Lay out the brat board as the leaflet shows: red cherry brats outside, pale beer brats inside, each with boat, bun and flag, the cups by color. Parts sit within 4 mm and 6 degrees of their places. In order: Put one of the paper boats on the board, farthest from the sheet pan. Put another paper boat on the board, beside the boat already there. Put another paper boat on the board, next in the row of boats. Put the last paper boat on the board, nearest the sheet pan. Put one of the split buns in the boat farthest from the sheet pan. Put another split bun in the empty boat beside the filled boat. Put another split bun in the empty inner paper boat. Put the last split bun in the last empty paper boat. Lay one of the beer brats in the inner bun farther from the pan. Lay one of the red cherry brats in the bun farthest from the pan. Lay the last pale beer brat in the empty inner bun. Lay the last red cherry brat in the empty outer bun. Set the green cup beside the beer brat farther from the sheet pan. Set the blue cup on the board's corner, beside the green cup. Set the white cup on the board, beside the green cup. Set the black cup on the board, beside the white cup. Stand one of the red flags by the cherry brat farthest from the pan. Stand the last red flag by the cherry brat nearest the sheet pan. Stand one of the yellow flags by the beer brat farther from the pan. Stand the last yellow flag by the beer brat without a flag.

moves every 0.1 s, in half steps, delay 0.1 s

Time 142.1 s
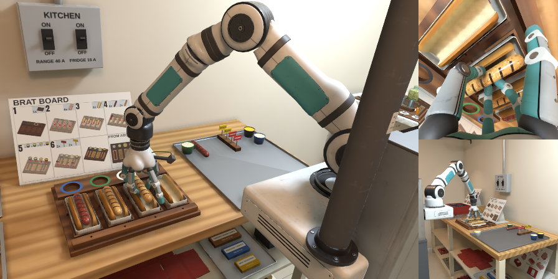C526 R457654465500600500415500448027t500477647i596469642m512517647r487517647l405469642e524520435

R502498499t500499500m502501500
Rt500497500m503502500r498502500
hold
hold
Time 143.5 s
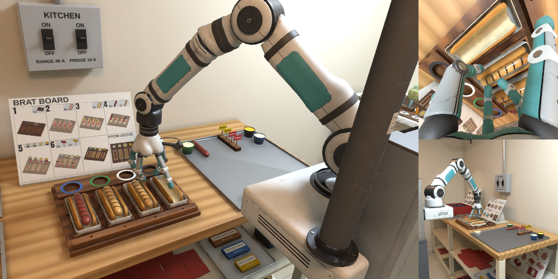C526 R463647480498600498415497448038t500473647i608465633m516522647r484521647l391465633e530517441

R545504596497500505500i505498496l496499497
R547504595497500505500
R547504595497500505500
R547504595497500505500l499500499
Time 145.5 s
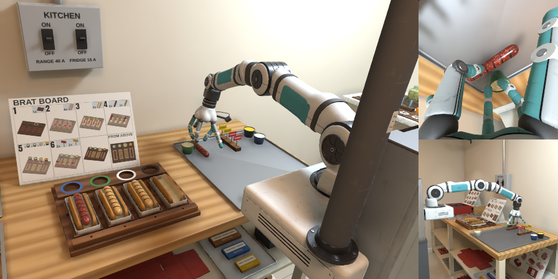C526 R502656568483598489417479449038t500473647i613463629m516522647r484522647l387463629e552561487

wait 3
R501498498
hold
hold
R501510498
R501522498
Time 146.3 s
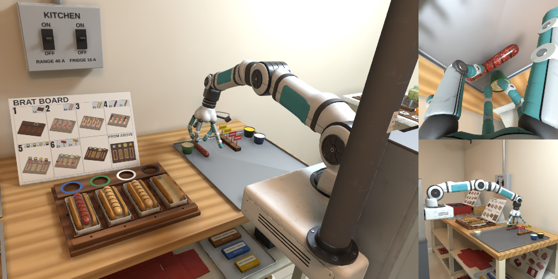C526 R502656568483598489417479449038t500473647i613463629m516522647r484522647l387463629e552561487

R501530498
R502528499
R502524499
R502518499
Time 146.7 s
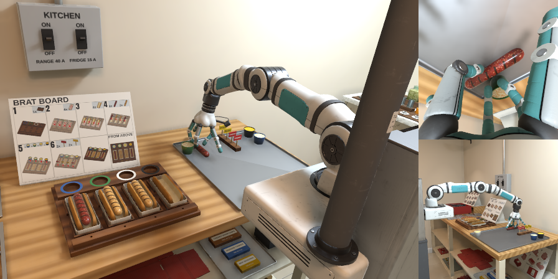C526 R502662568483598489417479449038t500473647i613463629m516522647r484522647l387463629e552566487

R501516498
R501512498
R501506498
hold
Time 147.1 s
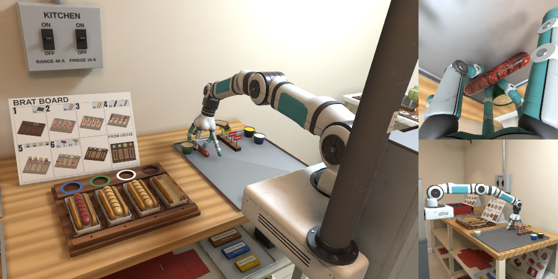C526 R502666568483598489417479449038t500474647i613463629m516522647r484522647l387463629e552569487

Rt500501500m499499500r501498500
Rt500505500m497496500r503496500
Rt500508500m495493500r505493500
Rt500510501m493491500r506491500
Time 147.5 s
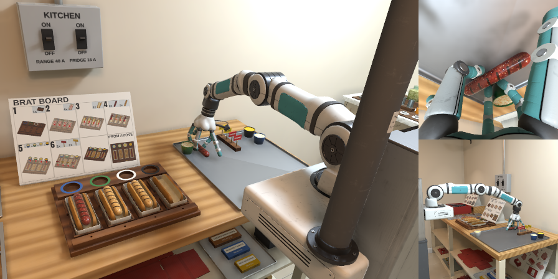C526 R502666568483598489417479449030t500478646i613463629m514520647r486519647l387463629e552570487

Rt500499500m499498499r502497499
Rt500503497i499501501m498497497r502497497l502501502
Rt500504496i495502504m499497496r502497496l505502504
Rt500507497i494502505m497495497r502495497l507502506
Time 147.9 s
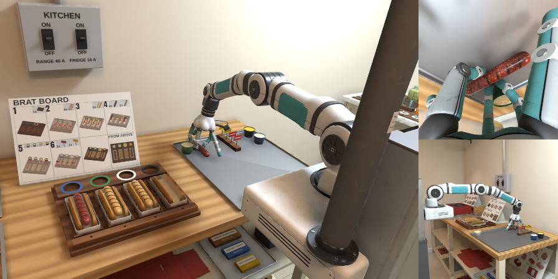C526 R502666568483598489417479449027t500479646i612464630m513518647r488518647l388464630e552570487

Ri494502505m498495499l506502505
Ri494502505r502495499l506502505
Ri494502505l506502505
R501498498i494502504m498495498l505502504
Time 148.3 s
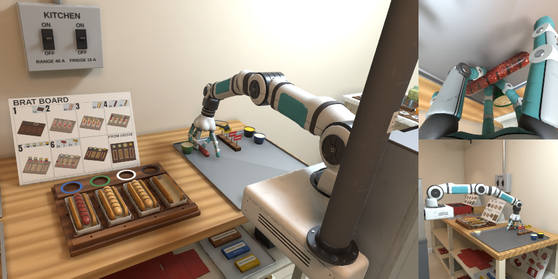C526 R502666568483598489417479449027t500479646i604466637m513518647r488518647l396466637e552570487

R501486498i495502503l503501502
R501470496i496501502r501495498l500500499
R500448492i496501502l500500499
R497436482i497501502l502501501
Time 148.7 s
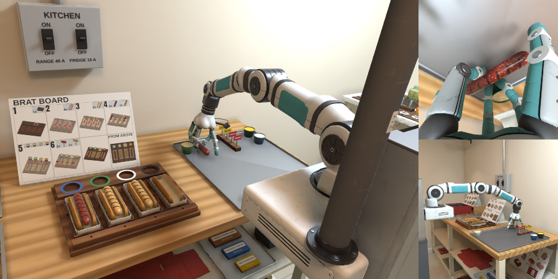C526 R502661568483598489417479449026t500479647i598468640m513517647r488517647l399467639e552564487

R490436457m499495498l505502503
R483446430502500499500
R476462411501498498500
R473478402
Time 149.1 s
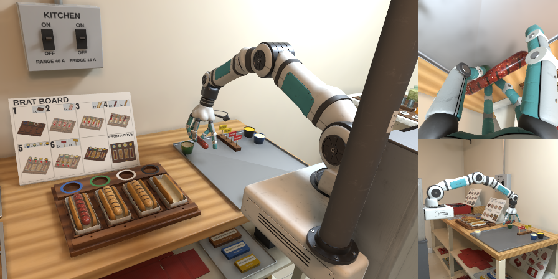C526 R499650557483598490417480449026t500479647i596469642m513517647r488517647l404469641e551546482

R473488400499500498500
R473490400501500498500
R473490400
R473490400499500498500
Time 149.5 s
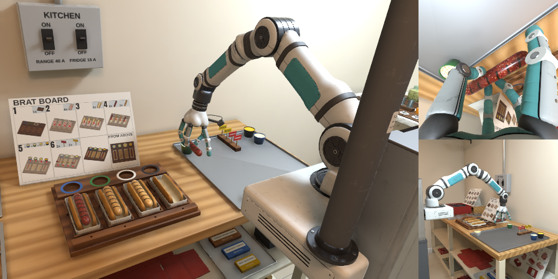C526 R491648532484598491417482448026t500479647i596469642m513517647r488517647l404469642e547526468

R473492400499500498500
R473492400t500507497m499495498r500495498
R473492400499500498500
R473492400501500498500
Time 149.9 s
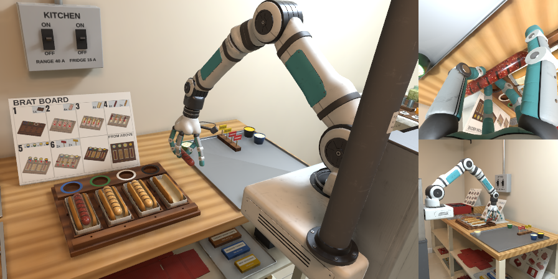C526 R486647513485599492416483448026t500479647i596469642m513517647r488517647l404469642e544519460

R473492402
R473492402
R477496407499500498500
R479502415
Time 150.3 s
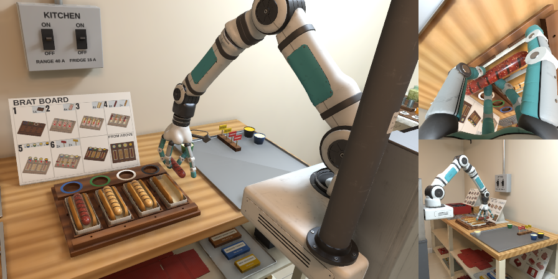C526 R479646491487599493416485448026t500479647i596469642m513517647r487516647l404469642e542512449

R486510440
R493514465
R498510486
Rm500495499r500496499
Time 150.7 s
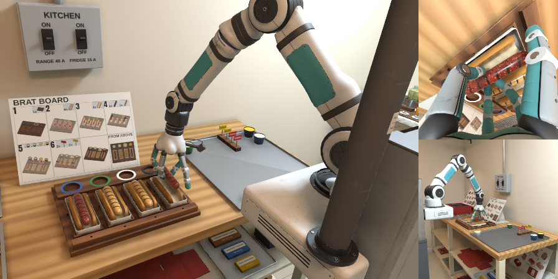C526 R476648480488599493416486448026t500479647i596469642m513517647r487516647l404469642e539510443

hold
hold
hold
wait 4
R502508501502500499500
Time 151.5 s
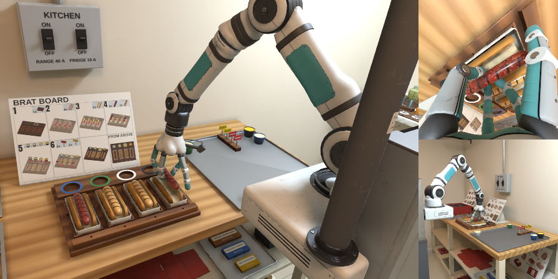C526 R476649480487599492416485448027t500479647i596469642m513517648r487517647l404469642e538511443

R502518501501500498500
R502518501
R502514499t500506497m500496498r500497499
R502508499t500502499m500499499r500499499
